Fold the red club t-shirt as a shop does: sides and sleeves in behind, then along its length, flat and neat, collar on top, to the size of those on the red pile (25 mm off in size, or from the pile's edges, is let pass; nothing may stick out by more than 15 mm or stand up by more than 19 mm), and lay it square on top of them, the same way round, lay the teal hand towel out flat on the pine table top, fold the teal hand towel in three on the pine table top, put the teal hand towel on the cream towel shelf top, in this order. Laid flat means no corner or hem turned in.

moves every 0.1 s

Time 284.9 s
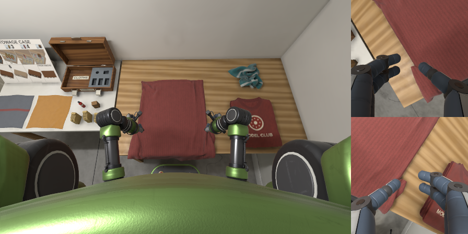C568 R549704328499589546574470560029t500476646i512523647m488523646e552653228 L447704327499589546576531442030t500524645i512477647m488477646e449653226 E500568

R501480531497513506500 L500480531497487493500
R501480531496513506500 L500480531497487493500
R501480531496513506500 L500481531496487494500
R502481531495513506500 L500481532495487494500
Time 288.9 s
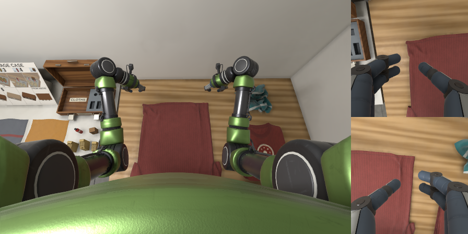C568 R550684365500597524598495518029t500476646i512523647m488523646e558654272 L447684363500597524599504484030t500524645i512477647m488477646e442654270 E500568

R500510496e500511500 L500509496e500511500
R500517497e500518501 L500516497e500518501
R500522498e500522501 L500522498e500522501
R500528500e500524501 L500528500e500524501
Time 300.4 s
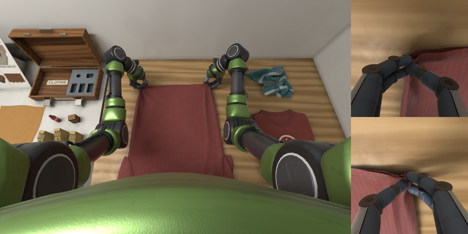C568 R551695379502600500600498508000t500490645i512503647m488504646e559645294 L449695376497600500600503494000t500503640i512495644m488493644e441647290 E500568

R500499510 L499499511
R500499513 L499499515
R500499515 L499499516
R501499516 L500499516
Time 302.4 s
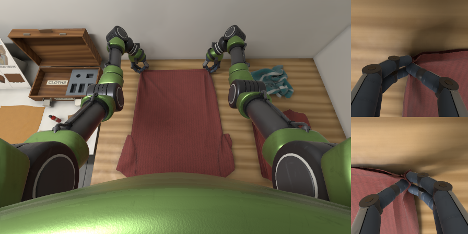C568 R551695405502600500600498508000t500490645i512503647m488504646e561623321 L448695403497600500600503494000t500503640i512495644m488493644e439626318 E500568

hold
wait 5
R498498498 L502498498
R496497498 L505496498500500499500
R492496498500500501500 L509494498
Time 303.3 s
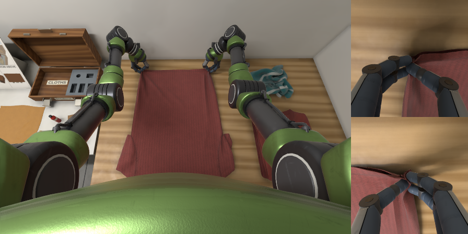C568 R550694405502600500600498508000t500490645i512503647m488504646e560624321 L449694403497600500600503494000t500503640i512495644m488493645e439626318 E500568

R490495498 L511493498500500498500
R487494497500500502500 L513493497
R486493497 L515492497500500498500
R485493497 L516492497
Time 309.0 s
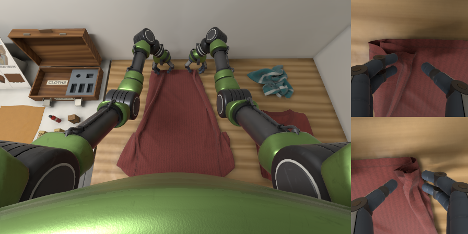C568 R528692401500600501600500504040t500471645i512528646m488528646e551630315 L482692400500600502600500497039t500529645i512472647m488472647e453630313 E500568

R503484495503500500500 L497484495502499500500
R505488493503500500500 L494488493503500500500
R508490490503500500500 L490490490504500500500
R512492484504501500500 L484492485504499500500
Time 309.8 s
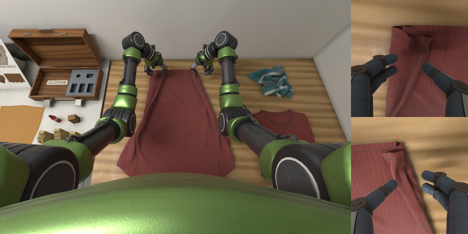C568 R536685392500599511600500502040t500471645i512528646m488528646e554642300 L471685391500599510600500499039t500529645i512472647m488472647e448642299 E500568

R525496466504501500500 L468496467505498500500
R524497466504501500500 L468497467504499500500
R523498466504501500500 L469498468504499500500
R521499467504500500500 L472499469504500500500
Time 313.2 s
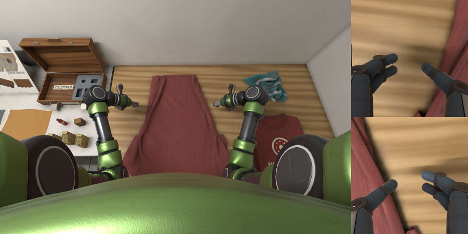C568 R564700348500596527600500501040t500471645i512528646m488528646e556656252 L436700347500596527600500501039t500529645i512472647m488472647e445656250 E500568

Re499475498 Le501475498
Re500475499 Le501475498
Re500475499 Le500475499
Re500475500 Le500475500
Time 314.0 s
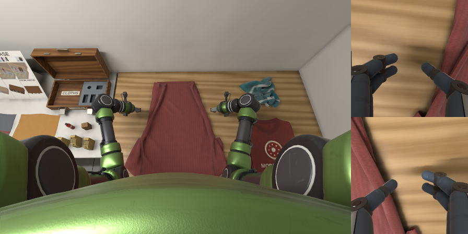C568 R564718348500596527600500501040t500471645i512528646m488528646e555656251 L436717347500596527600500501039t500529645i512472647m488472647e445656250 E500568

Re501475503 Le499475503
Re501475504 Le499475504
Re501475504 Le499475504
Re502475505 Le498475505
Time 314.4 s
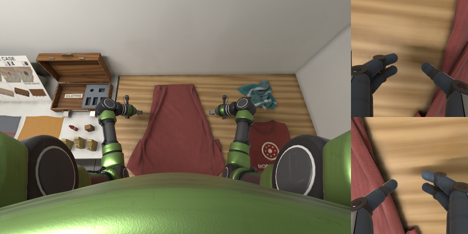C568 R564726348500596527600500501040t500471645i512528646m488528646e556656252 L436726347500596527600500501039t500529645i512472647m488472647e444656251 E500568

Re502475506 Le498475505
Re502476506 Le498476506
Re502480505 Le498480505
R499499499e502484505 Le499484505
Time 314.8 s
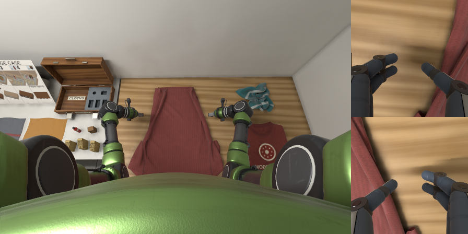C568 R564735348500596527600500501040t500471645i512528646m488528646e556656254 L436735347500596527600500501039t500529645i512472647m488472647e444656253 E500568

Re501488504 L500499499e499488504
R500498499e501490503 L500498499e499490503
Re501492503 Le499492502
hold
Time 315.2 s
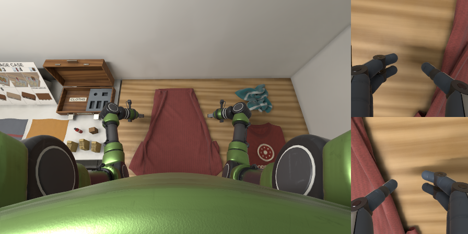C568 R564738348500596527600500501040t500471645i512528646m488528646e557656255 L436738347500596527600500501039t500529645i512472647m488472647e443656254 E500568

hold
hold
hold
B495500500
B484499500
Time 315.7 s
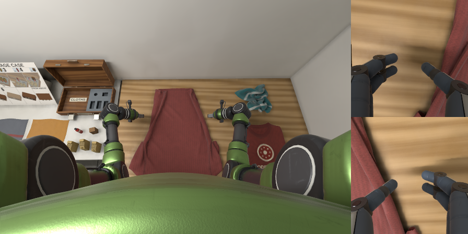C568 R564739348500596527600500501040t500471645i512528646m488528646e557656255 L436739347500596527600500501039t500529645i512472647m488472647e443656253 E500568

B470499500
L500497495 B456499500
R500496494 B445499500
B439498500
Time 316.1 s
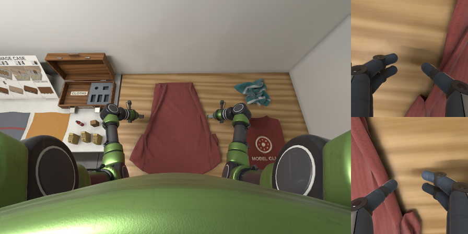C568 R564739346500596527600500501040t500471645i512528646m488528646e556656252 L435739345500596527600500501039t500529645i512472647m488472647e444656250 E500568

B438498499
B442498499
B449498500
B461498500
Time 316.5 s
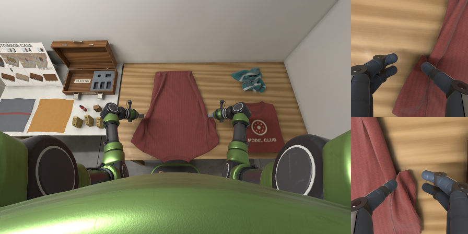C568 R564738350500596528600500501040t500471645i512528646m488528646e557656258 L436738348500596528600500501039t500529645i512472647m488472647e443656256 E500568

B475499500
B490500500
hold
hold
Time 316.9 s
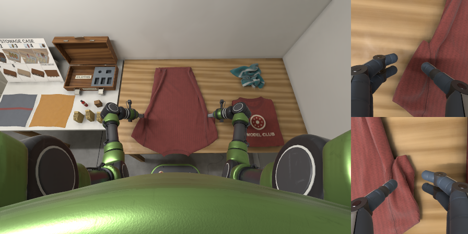C568 R564738349500596528600500501040t500471645i512528646m488528646e557656258 L435738348500596528600500501039t500529645i512472647m488472647e443656256 E500568

hold
hold
hold
hold
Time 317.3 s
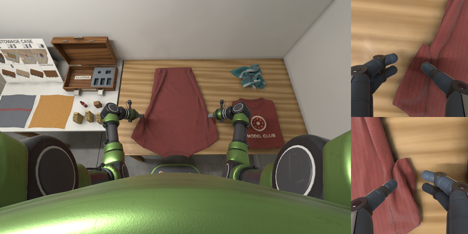C568 R564739348500596527600500501040t500471645i512528646m488528646e557656254 L436739346500596527600500501039t500529645i512472647m488472647e443656253 E500568

hold
hold
hold
hold
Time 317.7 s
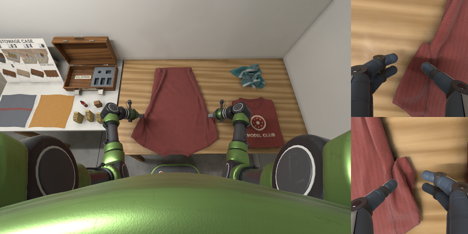C568 R564739348500596527600500501040t500471645i512528646m488528646e557656256 L436739347500596527600500501039t500529645i512472647m488472647e443656254 E500568

hold
R500499493499500500500t500502500i500498500m500498500 L500499493499500500500m500501500
R499500488497500500500t500505499i500496499m500496499 L500500488497500500500t500496499i500503499m500504499
R499501482494500500500t500502500i500498500m500498500 L499501482494500500500t500498500i500502500m500502500
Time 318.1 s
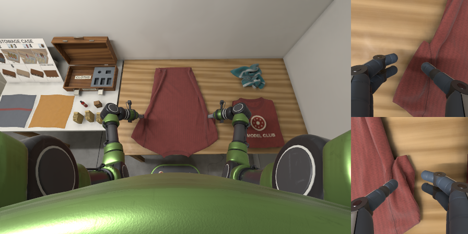C568 R564739347500597526600500501037t500473645i512527646m488527646e557656255 L436739345500597526600500501038t500528645i512473646m488473647e443656253 E500568

R498502478492500500500t500506498i500495499m500495499 L499502478492500500500t500495499i500504499m500504499
R498503474491500500500t500499501i500501501m500501501 L499503475491500500500t500501500i500500501m500499500
R497504472491500500500i500501501m500501501 L499504473491500500500m500499500
R497504473491500500500 L499505474491500500500t500502501
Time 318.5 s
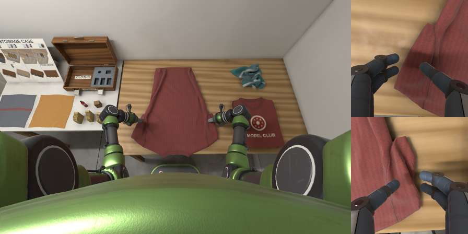C568 R563740338500599516600500501034t500474645i512525646m488525646e556656252 L435740337500599516600500501035t500526645i512474647m488475646e444656251 E500568

R498505475492500500500 L499506475492500500500
R498506477493500500500 L499506478493500500500
R498507480494500500500 L499506480493500500500
R499508483494500500500 L499507483494500501500
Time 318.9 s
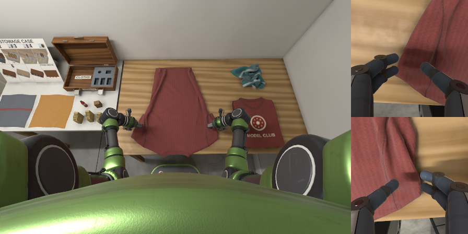C568 R563742330500600507600500501035t500474646i512526647m488526647e555656249 L435742329500600507600499501036t500527646i512474647m488474646e445656249 E500568

R499508485495500500500 L500508485495500501500
R499509486496500500500 L500510487496500500500
R499510488497500500500 L500510489497500500500
R499511491497500500500 L499511492497500500500
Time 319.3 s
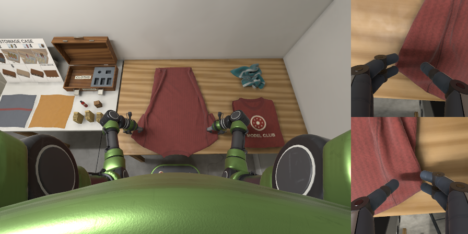C568 R562745325500600502600500501035t500474646i512526647m488526647e555656249 L435746324500600502600500501036t500527646i512474647m488474646e445656249 E500568

R499511494 L500511495
R500511497 L500511498
R500511499500500499500 L500511498500500501500
R500511500500500498500 L500510499
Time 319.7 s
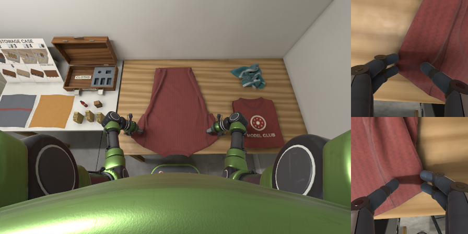C568 R562750324500600500600500501035t500474646i512526647m488526647e555656250 L435750323500600500600500501036t500527646i512474647m488474646e445656250 E500568

R500510499 L500510499500500502500
R500507499 L500508499
R500505499501500499500 L500506499
R500503499
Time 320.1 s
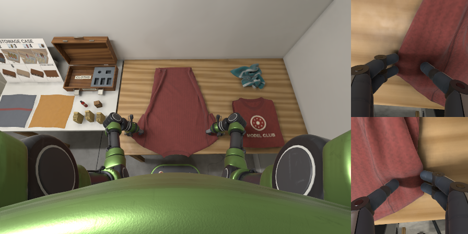C568 R562753324502600500600498501035t500474646i512526647m488526647e555656251 L435753323498600500600502501036t500527646i512474647m488474646e444656251 E500568

hold
hold
Rt500499500
R499500499t500504500i500495500m500495500 Lt500495500i500505500m500504500
R498500499t500505500 L502501499i500506500m500505500
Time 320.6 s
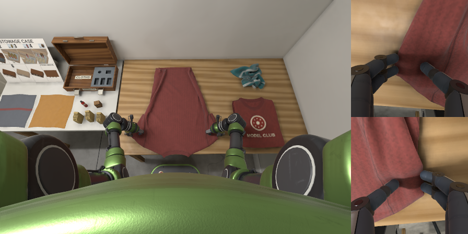C568 R562753324502600501600498501034t500474645i512525647m488525647e555656251 L435753323498600500600502501034t500526646i512475647m488475646e444656251 E500568

R496501499t500505500i500494500m500494500 L504501499t500494500i500506500
R496501499t500505500i500494500m500494500 L505501499t500494500i500506500m500505500
R495501499t500505500i500494500m500494500 L505500499t500495500i500506500m500505500
R495500499t500505500i500494500m500494500 L505500499t500495500i500506499m500505500
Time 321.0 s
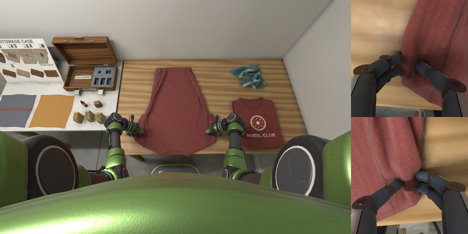C568 R561753324502600501600498501020t500481645i512518647m488518647e555656251 L436753323498600500600502501021t500519646i512482647m488481647e444656251 E500568

R496500500t500505500i500494500m500494500 L505501499500500501500t500495500i500506499m500505500
R497500499t500504500i500494499m500494499 L504501499t500495500i500506500m500505500
R497500499t500504500i500494499m500494499 L503500499t500495500i500505500m500505500
Rt500504501i500494500m500494500 Lt500495500i500506500m500505500
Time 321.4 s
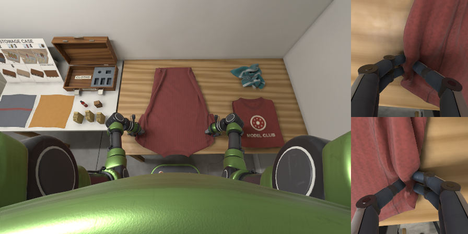C568 R559753324502600501600498501009t500486645i512512647m488512647e555656250 L438753324497600500600503501010t500514646i512487647m488486647e444656251 E500568

Rt500504500i500495500m500495500 Lt500495500i500507499m500505500
Rt500505500i500494500m500495500 Lt500494500i500507499m500506500
Rt500506499i500493499m500494499 Lt500499499i500508499m500506499
Rt500501499i500492499m500493499 Li500507499m500507499
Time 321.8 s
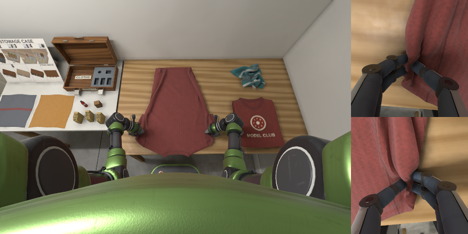C568 R559753324502600501600498501004t500488646i512509648m488509648e555656250 L438753324497600500600503501005t500512647i512491648m488489647e444656251 E500568

Ri500491498m500493499 Li500508499m500507499
Rt500501499i500497498m500492499 Li500508498m500507499
Rt500509497i500493497m500494497 Lm500507499
Rt500520491i500485492m500486492 Lt500498499i500503498m500507499
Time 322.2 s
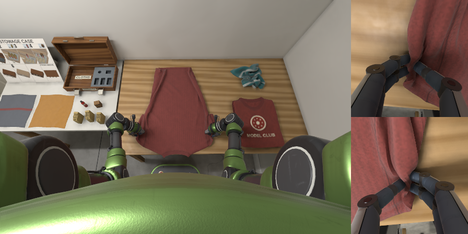C568 R559753324502600501600498501003t500486646i512507648m488505648e555656250 L438753324497600500600503501004t500515646i512494648m488493648e444656251 E500568

Rt500529484i500477487m500479487 Lt500488495i500511495m500509496
Rt500530482i500475486m500477486 Lt500477489i500519490m500517491
Rt500529483m500477487 Lt500469482i500526485m500523486
Lt500470483
Lm500522487
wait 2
L501499499
L503497499500500499500
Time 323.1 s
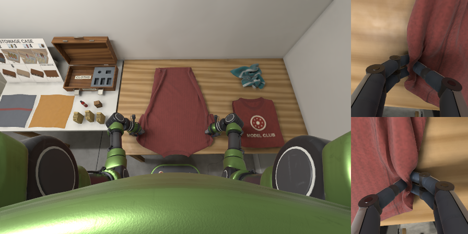C568 R559753324502600501600498501000t500489645i512506647m488506647e555656250 L438753323497600500600503501001t500513645i512495647m488496647e444656250 E500568

L507494499500500498500
L510491499i500525486
L513488499501500498500
L515486499
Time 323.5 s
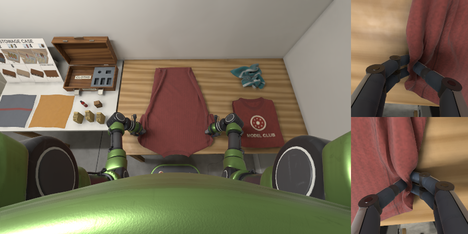C568 R559753324503600501600497501000t500489645i512506647m488506647e555656250 L441750323499600500600501501000t500513645i512495647m488496647e445656248 E500568

L517484500
L518484499500500501500
L518483499500500502500
L519483499500500503500
